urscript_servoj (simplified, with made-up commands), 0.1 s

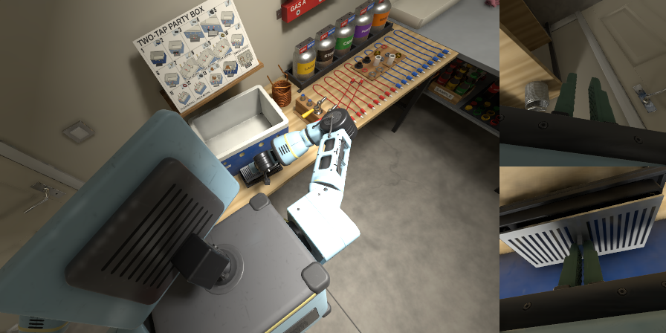R joints 101 58 -123 120 -139 57 -91, 437 -293 77, 43 -4 -90, 10 99 1, 5. L joints 42 78 -14 131 67 -91 7, 410 408 305, 49 10 -87, 47 81 36, 18. Torso joints 497. Base. Camera -70 -101 1079, 47 -13 -87, -54 -83 -16
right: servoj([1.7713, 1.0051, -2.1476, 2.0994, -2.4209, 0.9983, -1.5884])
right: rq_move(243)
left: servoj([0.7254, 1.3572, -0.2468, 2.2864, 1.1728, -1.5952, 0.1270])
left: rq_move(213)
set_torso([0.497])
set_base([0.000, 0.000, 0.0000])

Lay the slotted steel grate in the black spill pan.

right: servoj([1.7771, 0.9946, -2.1689, 2.0919, -2.4327, 0.9864, -1.5709])
right: rq_move(255)
left: servoj([0.7263, 1.3585, -0.2451, 2.2870, 1.1744, -1.5952, 0.1272])
set_base([0.000, 0.000, -0.0002])
